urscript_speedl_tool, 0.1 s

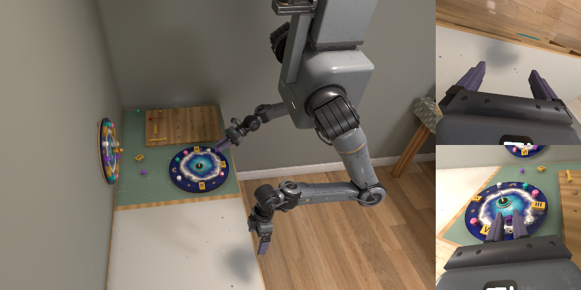R 35 1150 1121, -79 37 -48, -52 -1 85, 21. L 170 1062 570, -6 98 -19, 22 -18 -96, 94. Base. Camera 1233, 2 71 70, 100 -3 0

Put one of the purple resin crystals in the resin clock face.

speedl(in_tool([-0.045, 0.000, 0.021, 0.00, 0.00, 0.00]), a=5) # right
rq_move(255) # right
speedl(in_tool([0.000, 0.000, 0.000, 0.00, 0.00, 0.00]), a=5) # left
rq_move(0) # left
set_base([0.000, 0.000, 0.00])
